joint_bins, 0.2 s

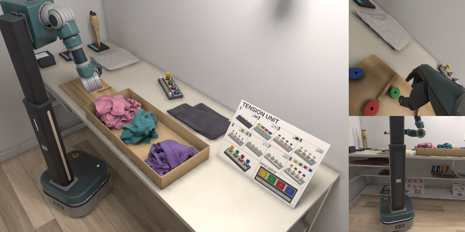R joints -4 24 -52 120 -24 -86 71, 332 -39 864, -1 0 -100, 97 -26 -1, 27, tips 15 17 124, 15 76 126, 6 43 74, -10 41 66, -21 39 60. Torso joints 853. Base. Camera -909 -1329 1827, 70 39 -60, 49 -87 0

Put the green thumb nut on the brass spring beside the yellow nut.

125 124 125 120 122 134 133 72 128 128 128 128 128 128 128 128 128 128 128 128 128 128 128 128 128 128 128
